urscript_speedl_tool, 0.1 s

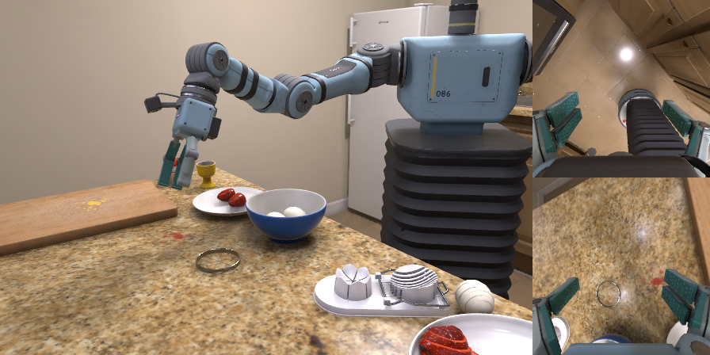R -163 227 689, -25 88 -41, -38 30 88, 120. L 589 298 549, 0 100 0, -98 0 19, 120. Camera 1260, -1 30 95, 100 3 0

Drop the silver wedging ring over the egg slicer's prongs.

speedl(in_tool([-0.063, -0.190, 0.009, -0.35, 0.01, -1.10]), a=5) # right
rq_move(0) # right
speedl(in_tool([0.001, 0.001, 0.000, 0.00, 0.00, 0.00]), a=5) # left
rq_move(0) # left
